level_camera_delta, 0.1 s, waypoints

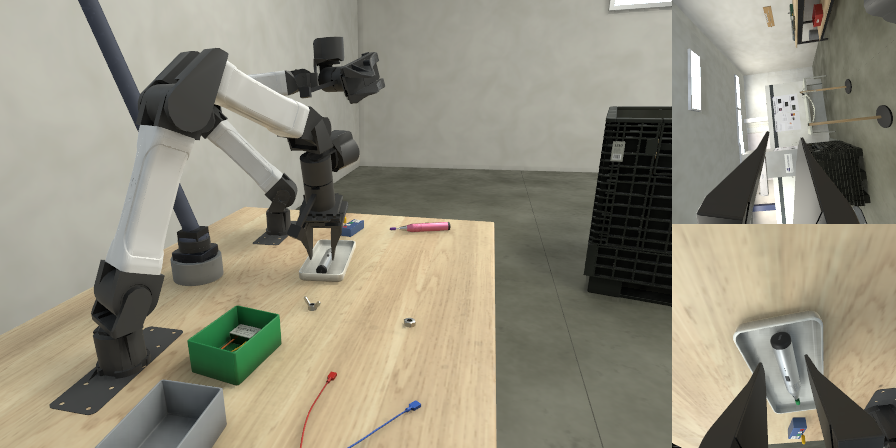R -38 327 847, 6 96 29, -99 1 16, 42. L 73 8 983, 65 -2 -76, 26 94 20, 30. Camera 1194, -1 30 95, 100 3 0

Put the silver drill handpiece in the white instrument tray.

R503444494501500499500 L500500500500499499500
